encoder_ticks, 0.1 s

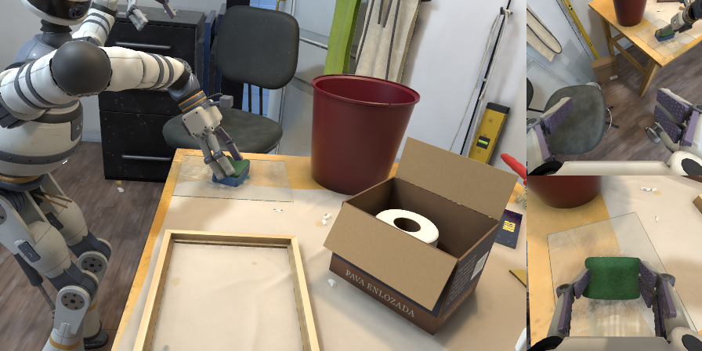R joints -36 138 -117 119 -107 -77 -84, 492 -203 38, 57 -19 -80, -32 -95 0, 76. L joints 33 103 -122 126 129 94 21, 259 258 270, 62 -28 -73, -54 -83 -14, 120. Torso joints 390. Camera 484 -1117 465, 8 89 -44, 99 -5 9
1634,3624,719,3397,825,1168,1095,76,2428,3223,661,3477,3512,3114,2286,120,390

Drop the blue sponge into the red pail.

1620,3629,710,3337,818,1197,1051,75,2427,3225,661,3476,3513,3113,2285,120,390
